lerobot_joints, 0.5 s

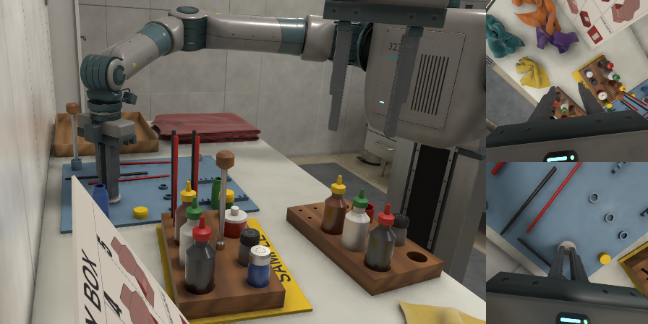R joints 93 40 -108 75 -83 75 13, 712 -341 35, 0 0 -100, -34 94 0, 14. L joints 124 36 -110 97 -64 88 -84, 601 201 309, 1 0 -100, 64 -77 1, 57. Torso joints 655. Base. Camera 1044 499 429, -61 -72 -34, -77 63 7
{"right_j1.pos": 92.9, "right_j2.pos": 40.3, "right_j3.pos": -107.6, "right_j4.pos": 74.5, "right_j5.pos": -83.4, "right_j6.pos": 75.4, "right_j7.pos": 13.4, "right_grip.pos": 11, "left_j1.pos": 123.7, "left_j2.pos": 35.9, "left_j3.pos": -109.5, "left_j4.pos": 96.7, "left_j5.pos": -63.6, "left_j6.pos": 88.0, "left_j7.pos": -84.2, "left_grip.pos": 45, "t1.pos": 655.0, "forward.pos": 0.0, "left.pos": 0.0, "turn_left.pos": 0.0}

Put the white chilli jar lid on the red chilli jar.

{"right_j1.pos": 98.0, "right_j2.pos": 42.2, "right_j3.pos": -107.3, "right_j4.pos": 83.9, "right_j5.pos": -82.6, "right_j6.pos": 78.8, "right_j7.pos": 20.4, "right_grip.pos": 0, "left_j1.pos": 123.7, "left_j2.pos": 35.9, "left_j3.pos": -109.5, "left_j4.pos": 96.8, "left_j5.pos": -63.6, "left_j6.pos": 88.0, "left_j7.pos": -84.2, "left_grip.pos": 45, "t1.pos": 655.0, "forward.pos": 0.0, "left.pos": -0.1, "turn_left.pos": 0.0}
